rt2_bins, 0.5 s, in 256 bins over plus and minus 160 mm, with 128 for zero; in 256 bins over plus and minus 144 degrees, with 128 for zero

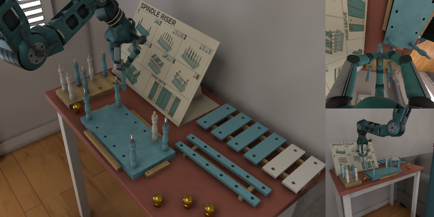R 498 81 167, 0 1 -100, -92 39 0, 13, tips 0 -15 152, 13 8 152, -13 7 152. Base. Camera -78 -726 763, 54 57 -62, 74 -68 1

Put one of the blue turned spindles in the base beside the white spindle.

0 100 37 122 128 128 115 255 128 128 128 128 128 128 128 128 128 128 128 128
